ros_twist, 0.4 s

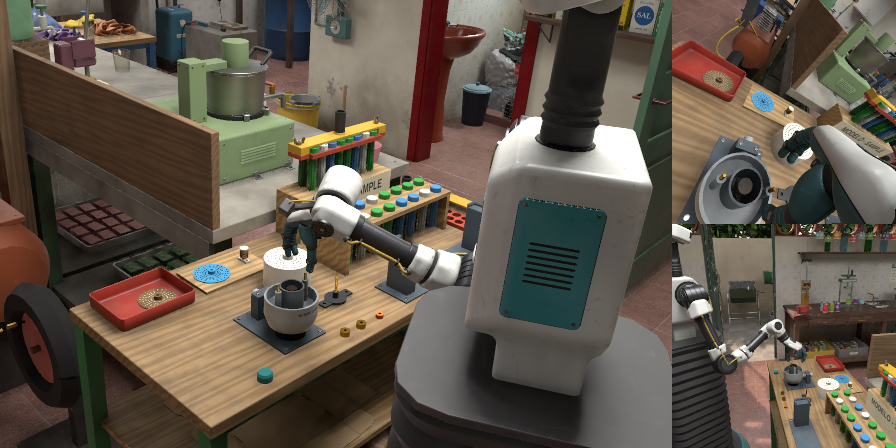R 434 -397 174, 1 -1 -100, 74 -68 2, 60, tips 15 9 124, 24 84 125, 6 84 126, -10 40 66, -21 39 60. Base. Camera 44 845 881, 22 -87 -43, -96 -28 6

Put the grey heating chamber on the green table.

twist: {linear: {x: 0.010, y: 0.036, z: -0.121}, angular: {x: 0.00, y: 0.00, z: 0.00}}
gripper: {position: 0.052}
thumb: {thumb_x: 0.000, thumb_y: 0.014, thumb_z: 0.000}
index: {index_x: 0.000, index_y: -0.012, index_z: 0.000}
middle: {middle_x: 0.000, middle_y: -0.012, middle_z: 0.000}
ring: {ring_x: 0.000, ring_y: 0.000, ring_z: 0.000}
little: {little_x: 0.000, little_y: 0.000, little_z: 0.000}
cmd_vel: {linear: {x: 0.000, y: 0.000}, angular: {z: 0.000}}
